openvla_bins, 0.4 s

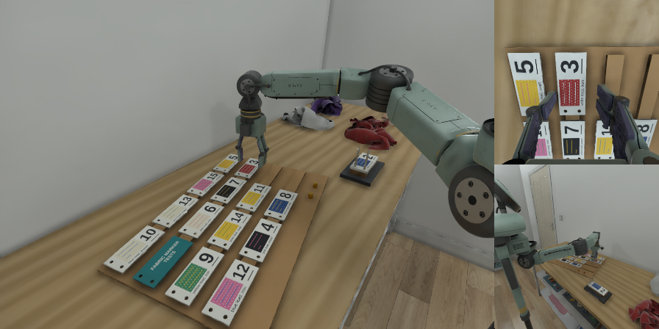R 14 -19 890, 2 87 49, 90 20 -39, 68. Base. Camera 479, 0 -87 -49

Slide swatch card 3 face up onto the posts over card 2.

123 130 129 128 127 128 145 128 128 128
